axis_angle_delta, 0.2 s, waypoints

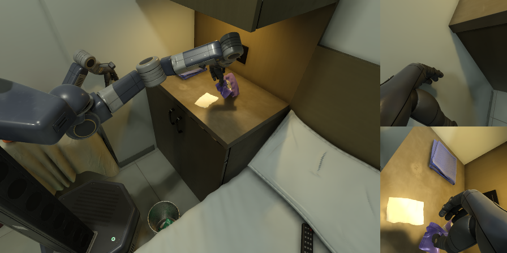R 448 -643 929, 12 -20 -97, 87 50 0, 35, tips 15 22 124, 21 71 126, 4 72 125, -12 72 122, -28 74 109. L 530 -76 798, 0 0 -100, -100 0 0, 96, tips 15 12 123, 21 -106 124, 4 -106 125, -13 -107 122, -28 -104 102. Camera -321 -631 1417, 69 10 -72, 14 -99 0

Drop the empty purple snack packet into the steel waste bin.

right position: 0.3 -0.4 -1.8; rotation: -0.57 -0.33 0.75 4.0; gripper: 3.4; thumb: -0.1 0.1 0.0; index: 0.0 0.0 0.0; middle: 0.0 -0.1 0.0; ring: 0.0 0.0 0.0; little: 0.0 0.0 0.0
left position: 0.0 0.0 0.0; thumb: 0.0 0.0 0.0; index: 0.0 0.0 0.0; middle: 0.0 0.0 0.0; ring: 0.0 0.0 0.0; little: 0.0 0.0 0.0
